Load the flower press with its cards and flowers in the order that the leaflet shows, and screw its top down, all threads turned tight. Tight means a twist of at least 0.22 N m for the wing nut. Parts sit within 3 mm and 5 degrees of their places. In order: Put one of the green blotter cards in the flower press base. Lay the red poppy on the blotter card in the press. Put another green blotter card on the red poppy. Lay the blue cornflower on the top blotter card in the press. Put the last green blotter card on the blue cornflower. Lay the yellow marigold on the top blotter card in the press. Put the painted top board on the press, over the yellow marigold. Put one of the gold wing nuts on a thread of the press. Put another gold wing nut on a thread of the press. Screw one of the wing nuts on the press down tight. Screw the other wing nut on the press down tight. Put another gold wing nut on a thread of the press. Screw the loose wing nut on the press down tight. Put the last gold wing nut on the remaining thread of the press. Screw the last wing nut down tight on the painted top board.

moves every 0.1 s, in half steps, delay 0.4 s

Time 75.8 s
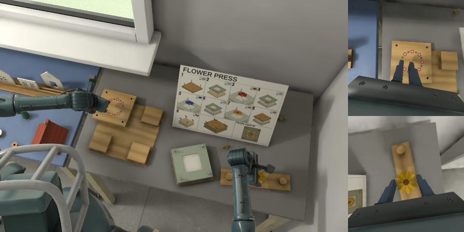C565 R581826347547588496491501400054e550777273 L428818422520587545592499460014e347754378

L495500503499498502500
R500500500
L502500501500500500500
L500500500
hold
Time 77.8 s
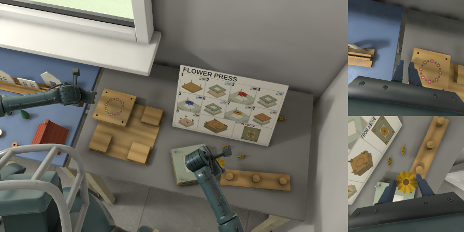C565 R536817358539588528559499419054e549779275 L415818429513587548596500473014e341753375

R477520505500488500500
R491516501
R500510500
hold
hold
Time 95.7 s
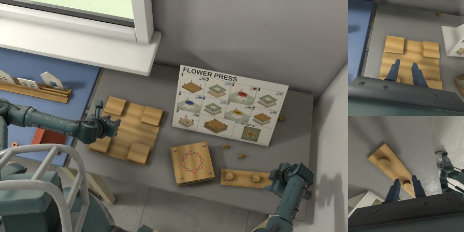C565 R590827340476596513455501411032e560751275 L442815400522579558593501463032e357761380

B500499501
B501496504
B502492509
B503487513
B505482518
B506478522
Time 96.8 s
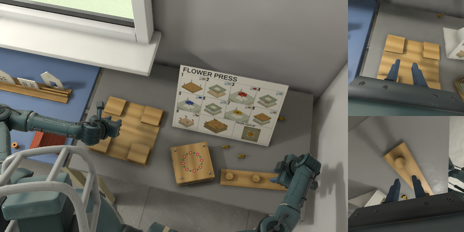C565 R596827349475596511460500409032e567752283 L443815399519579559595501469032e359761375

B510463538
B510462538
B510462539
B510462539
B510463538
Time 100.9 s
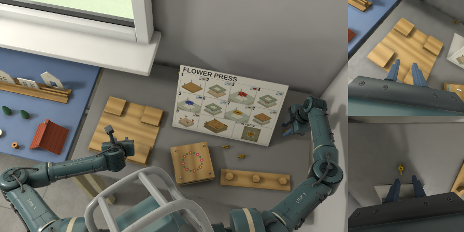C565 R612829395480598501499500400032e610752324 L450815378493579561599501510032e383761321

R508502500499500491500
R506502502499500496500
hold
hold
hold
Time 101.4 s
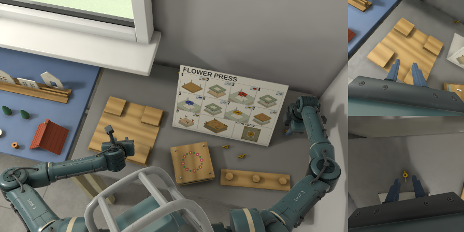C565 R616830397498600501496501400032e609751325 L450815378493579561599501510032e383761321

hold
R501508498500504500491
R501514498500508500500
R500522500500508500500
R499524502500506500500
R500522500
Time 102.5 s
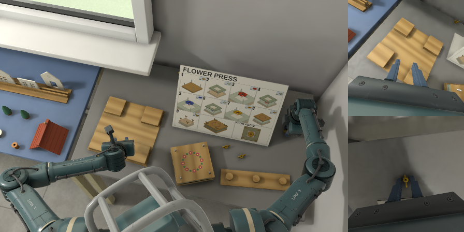C565 R617836397500600500490500400018e607754327 L450815378493579561599501510032e383761321

hold
R500496500
R500486500
R501464503
R502444507
R503426511499500502500e509464499
R503416516501498504500e506458500
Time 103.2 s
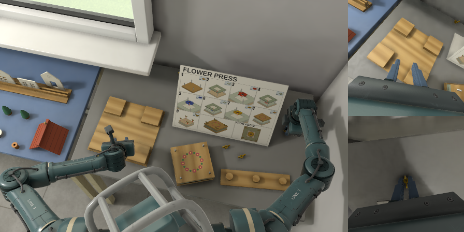C565 R617836397500600500490500400012e607754327 L450815378493579561599501510032e383761321

R505408518
R505406516499498504500
R502404515
R501402511
R499400504501500498500
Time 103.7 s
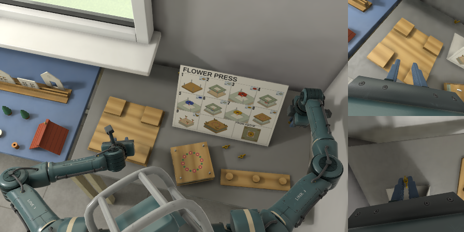C565 R618816400498600501491501400012e609745326 L450814378493579561599501510032e383761321

R498398499
R490400497501498498500
R483408495499496497500e500456494
R464428495499492497500e500464494
R442452497499486497500
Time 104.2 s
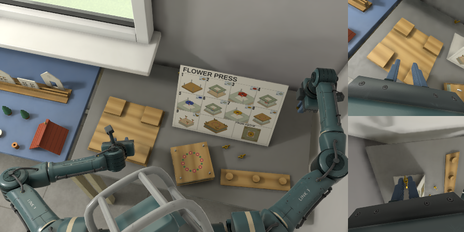C565 R618789402498600501491501400012e610736327 L450815378493579561599501510032e383761321

R419478498500480500500
R404494499500478500500
R398506497500476500500
R396514499499476502500
R398526499499476502500
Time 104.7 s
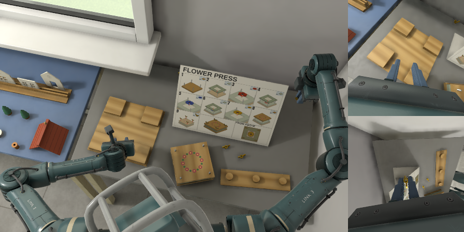C565 R606773401500600501502501400012e610728325 L450815378493579561599501510032e383761321

R400536498500478500500e483506520
R402542498500478500500e477506526
R402546498499478502500e475512526
R402548498499478502500e469516530
R402546498500478500500e464516533
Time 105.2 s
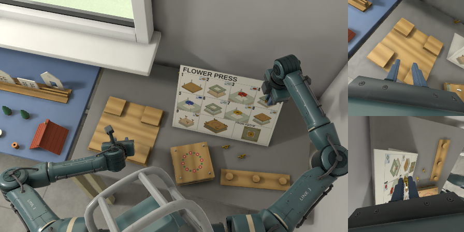C565 R579778400500600501523500403012e607730329 L450815378493579561599501510032e383761321

R404546497500478500500e459516535
R404546499500478500500e456514534
R404548499500480500500
R402546498500480500500
R402546498499478502500
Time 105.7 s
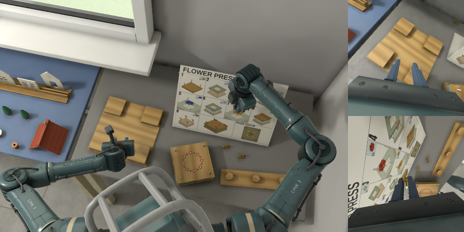C565 R555789399500600500540500409012e600733336 L450815378493579561599501510032e383761321

R404546499501478503500
R410544499502480501500
R421538498500482500500
R442526498500488500500e453510517
R465518499500492500500e472502508
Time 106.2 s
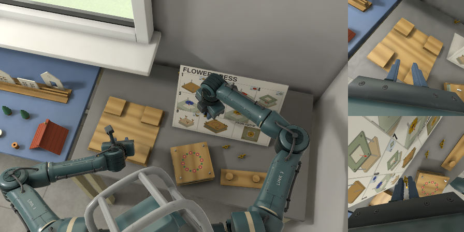C565 R527803398500600500559500419012e583740347 L450815378493579561599501510032e383761321

R483508501
hold
hold
hold
hold
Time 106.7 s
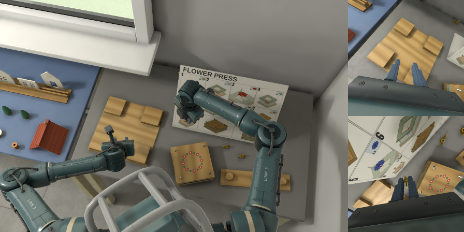C565 R513809397500600500567500426012e572743351 L450815378493579561599501510032e383761321

hold
B501502496
B502507489
B503513480
B504517471
B505522464
B506526457
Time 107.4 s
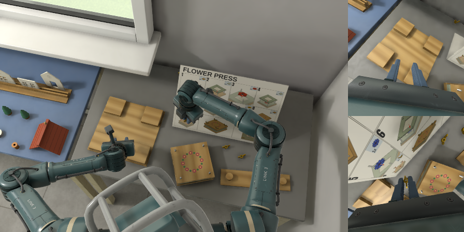C565 R514809397500600500567500425012e572743350 L450814378494579562600501510032e383761323

B507529452
B508532447
B509534443
B510536439
B510537438
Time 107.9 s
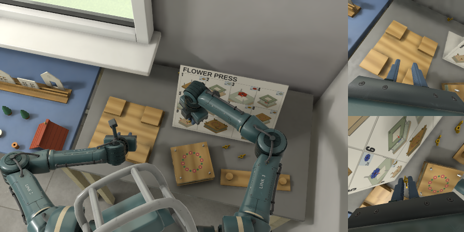C565 R519809396500600500557500418012e571743341 L454815385501579562600501497032e381761341

B510538437
B510537438
B509536440
B509534443
B508532447
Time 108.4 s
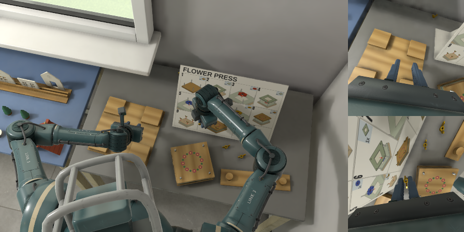C565 R530809393500600500538500407012e568743327 L464815396515579560597501476032e382761369

B507529452
B506525458
B505521465
B504516472
B503512480
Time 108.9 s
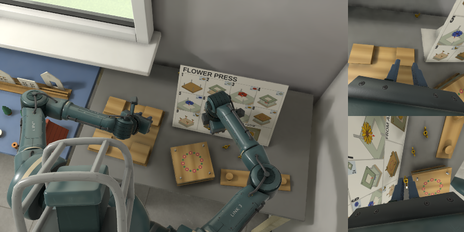C565 R538809387500600500517500401012e562743315 L474815404527579556590501456032e389761394

B502507488
hold
hold
hold
hold
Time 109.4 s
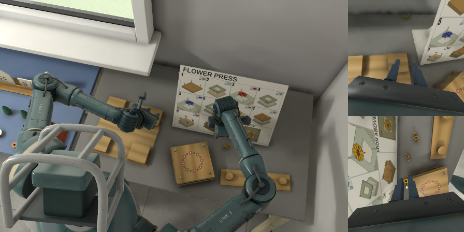C565 R542809384500600500507500400012e559743311 L481815407533579552584501446032e393761405

hold
R496502492 L501502509504504499500
R493504483 L507504519511508499500
R487508467 L510510535519512500500
R483510455500498500500 L515512547527516500500
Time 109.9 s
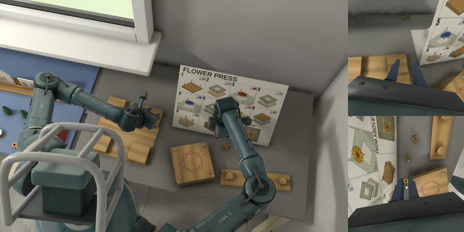C565 R542809383500600500506500400012e559743310 L481815408533579552584501446032e394761405

R478512445 L517512553532518499500
R477514440 L516514555532520499500
R476516438 L516514555532522499500
R476516438497498501500e520498458 L516514555532520499500
R476514438 L518514556527516500500
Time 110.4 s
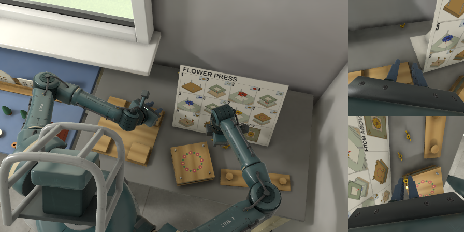C565 R539811374501600500507500400012e563744303 L484817417540568562577512437032e393762405

R477512440500498500500 L522512557521512500500
R478516445 L526510558515506500500
R480516452 L529510560509502499500
R486518466 L529510562506500500500
R492518479 L529510562504498499500
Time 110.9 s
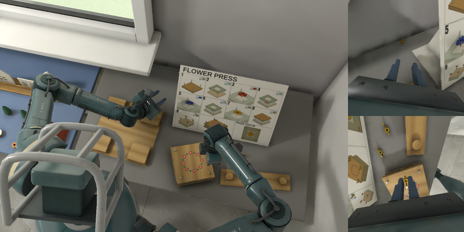C565 R533815359500600500508500400012e568744295 L488820431549552569567528431032e392763405

R497514491 L529510560504498499500
R501508498 L528512557501498496500
R502504501500498500500 L524516550496496492500
L523522541490496486500
L523524533485496481500
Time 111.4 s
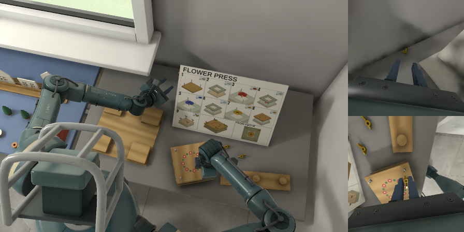C565 R530820349500600500509500400012e570746288 L496824449550547573566533433032e401765405

L524524531482494478500
L523524528479494479500
L521522526481496479500
L515518519486496485500
L509512511490498491500
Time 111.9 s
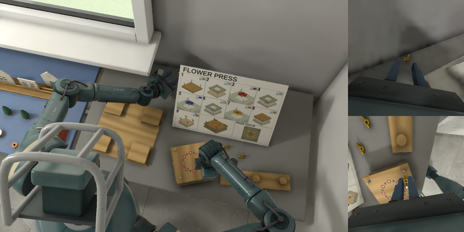C565 R530820349500600500510500400012e570747288 L502829459553546571572520433032e407768403

L505506506495498494500
hold
hold
hold
hold
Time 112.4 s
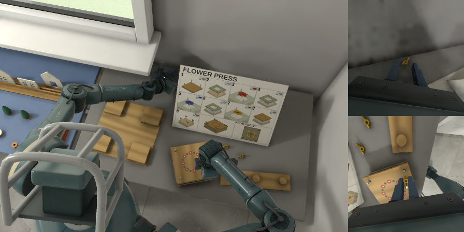C565 R530820349500600500509500400012e570747288 L506833465557547567576501434032e414773400

hold
R500500500500488500500 L503500503500502500500
R503500499500474500500 L506502506
R503500497500454500500 L512504510500504500500
R506500494499436502500 L513506512499504502500
R509500492499428502500e504484493 L512506514499504502500
R509500492500426500500 L512506510
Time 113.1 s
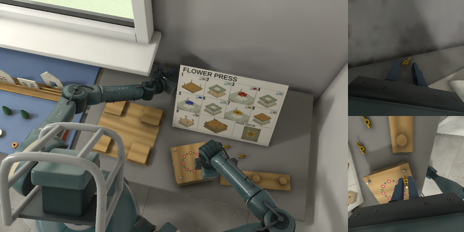C565 R530820349500600500513500401012e570747288 L506834465558547567576500435032e414773400

R508500494500426500500 L506506506
R509500492500426500500 L505504504500500500477
R509500492499426502500
R509500492501426503500
R508500494502426501500
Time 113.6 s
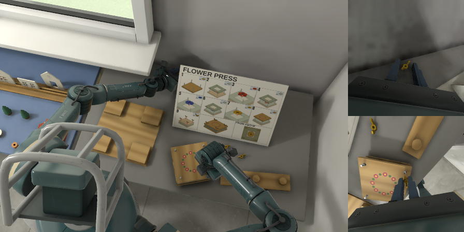C565 R532820348500600500563500422012e570744286 L509835468559548565574501432032e419773399

R506500494500428500500e501490498
R504500495500444500500e500490500 L499502502
R503500497500462500500
R503500499500480500500
hold
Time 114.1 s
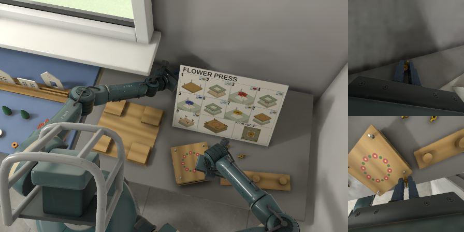C565 R534820346500600500599500486012e571743284 L509836469559548565574501432012e421774398

L501500498
hold
L498496499
L496492499
L496490499
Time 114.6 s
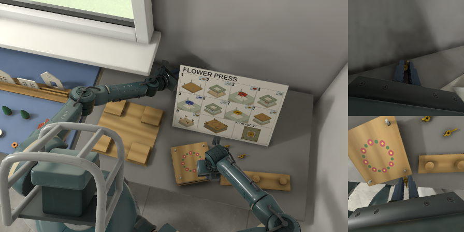C565 R535820345500600500599500510012e571742283 L509836469559547565574501432012e421774398

L499492497
hold
hold
L500498500
hold
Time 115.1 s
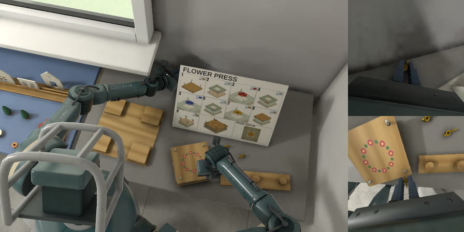C565 R535820346500600500600500510012e571742283 L509834468559548565574501432012e419773399

hold
L497498497501500503500
L490494491505502506500
L485488483510502509500
L480486477515502513500
